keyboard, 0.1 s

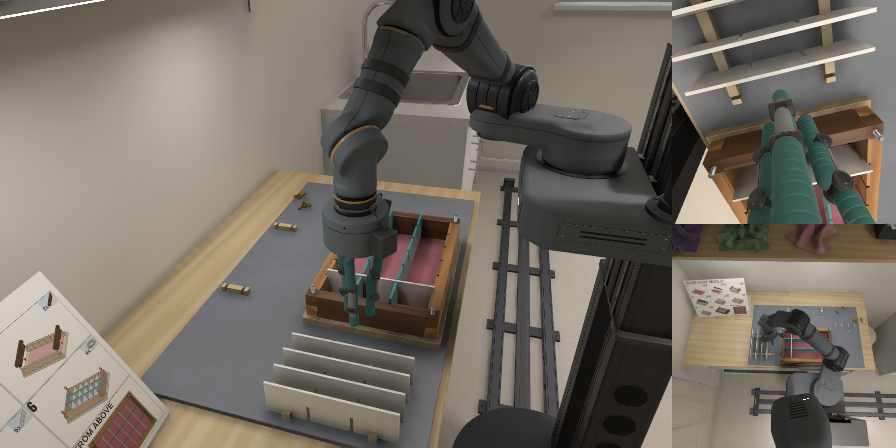R 18 549 653, 0 100 1, -98 1 -20, 28. Base. Camera 671, -2 50 86, 100 3 0

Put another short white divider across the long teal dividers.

> a3 f1 s8
